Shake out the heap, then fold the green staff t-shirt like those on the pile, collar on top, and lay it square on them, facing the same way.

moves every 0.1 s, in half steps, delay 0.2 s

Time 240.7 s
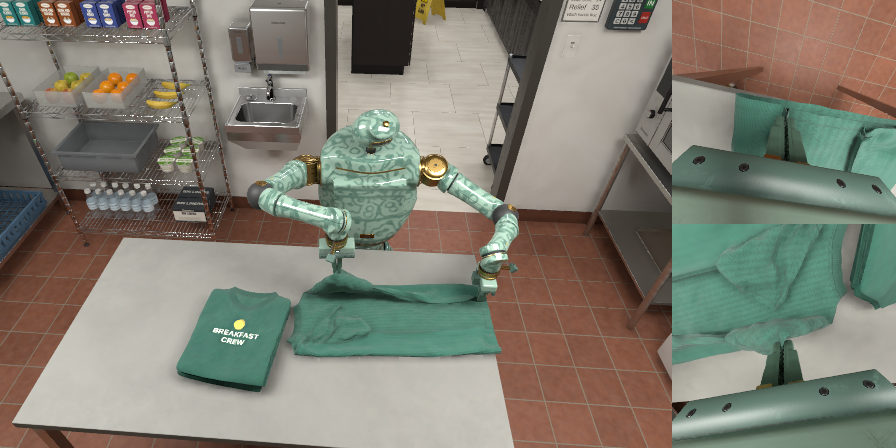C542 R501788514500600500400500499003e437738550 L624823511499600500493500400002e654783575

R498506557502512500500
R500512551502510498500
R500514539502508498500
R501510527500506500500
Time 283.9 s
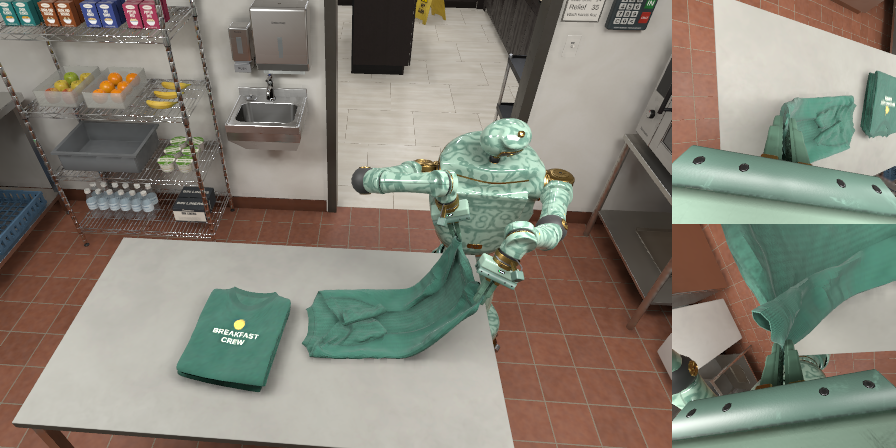C542 R596760520536593495408536513004e523736564 L600766461458586472410465528006e669752522

hold
hold
B500499500
B500493500
B501483500
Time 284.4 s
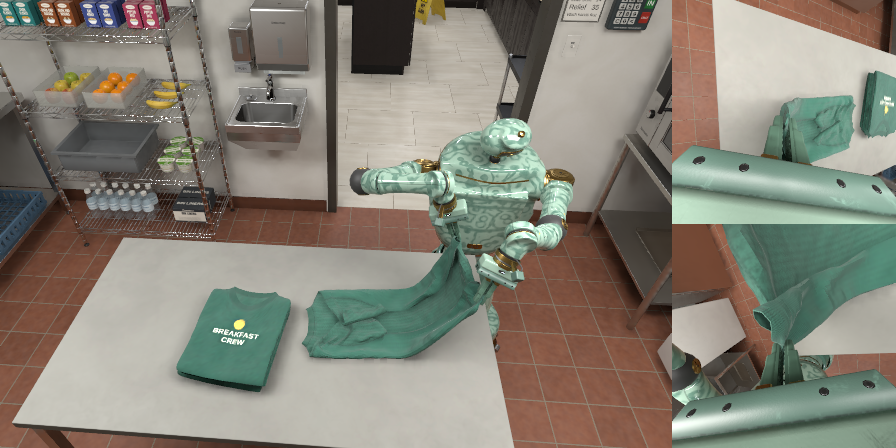C542 R596760520537593495408537513004e522736565 L600766461458586472410465528006e669751523

B502470500
B503460500
B503452500
B503446500
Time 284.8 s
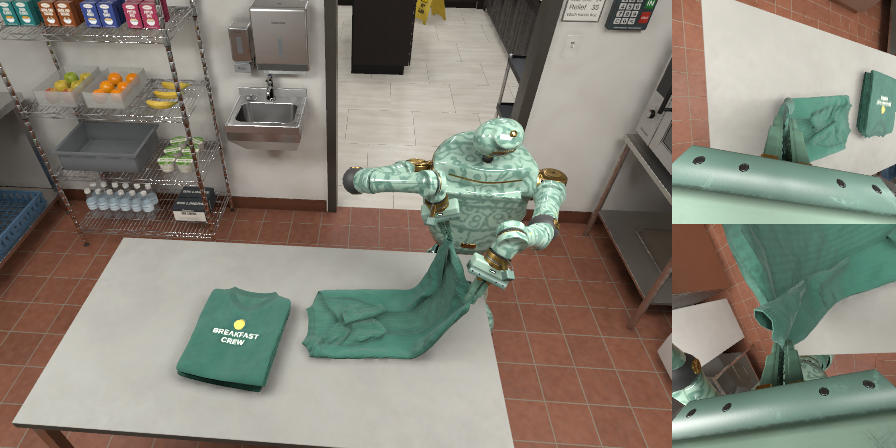C542 R585760521537593495408537513004e511736565 L589766462458586472410465528006e657751523

R500498502 B503444500
B503447500
B503451500
B503459500
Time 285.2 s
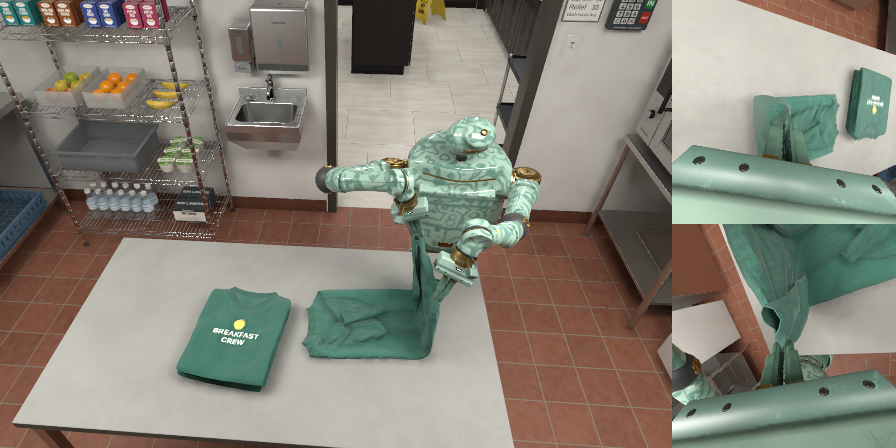C542 R561760523537593495408537513004e488736567 L565766464458586472410465528006e634751525

B502469500
B501481500
hold
hold
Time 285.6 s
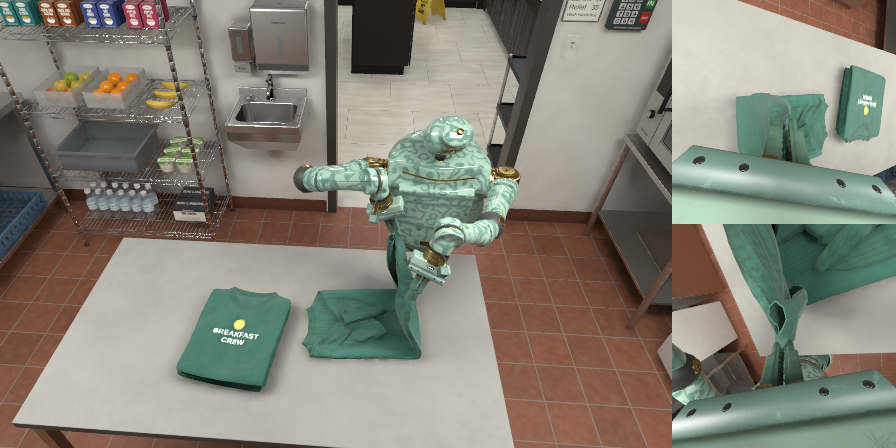C542 R548760524537593495408538513004e476736568 L552766465458586472410465528006e622751526

L504498501
hold
hold
hold
